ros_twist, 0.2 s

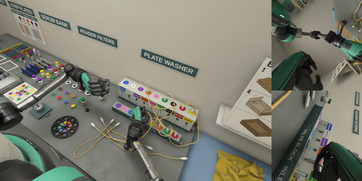R 558 -144 88, 86 -36 -37, 40 92 3, 0, tips 17 38 106, 19 52 108, 6 46 62, -10 43 55, -22 42 50. L 463 15 279, 54 -84 10, 84 54 0, 6, tips 17 -32 106, 18 -62 108, 6 -44 74, -10 -40 66, -21 -39 59. Base. Camera 77 -306 754, 63 32 -70, 51 -86 7

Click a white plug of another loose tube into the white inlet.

right_twist: {linear: {x: 0.007, y: 0.001, z: -0.016}, angular: {x: 0.03, y: 0.13, z: 0.00}}
right_gripper: {position: 0.000}
right_thumb: {thumb_x: 0.000, thumb_y: 0.000, thumb_z: 0.000}
right_index: {index_x: 0.000, index_y: 0.000, index_z: 0.000}
right_middle: {middle_x: 0.000, middle_y: 0.000, middle_z: 0.000}
right_ring: {ring_x: 0.000, ring_y: 0.000, ring_z: 0.000}
right_little: {little_x: 0.000, little_y: 0.000, little_z: 0.000}
left_twist: {linear: {x: 0.000, y: 0.000, z: 0.000}, angular: {x: 0.00, y: 0.00, z: 0.00}}
left_gripper: {position: 0.006}
left_thumb: {thumb_x: 0.000, thumb_y: 0.000, thumb_z: 0.000}
left_index: {index_x: 0.000, index_y: 0.000, index_z: 0.000}
left_middle: {middle_x: 0.000, middle_y: 0.000, middle_z: 0.000}
left_ring: {ring_x: 0.000, ring_y: 0.000, ring_z: 0.000}
left_little: {little_x: 0.000, little_y: 0.000, little_z: 0.000}
cmd_vel: {linear: {x: 0.000, y: 0.000}, angular: {z: 0.00}}
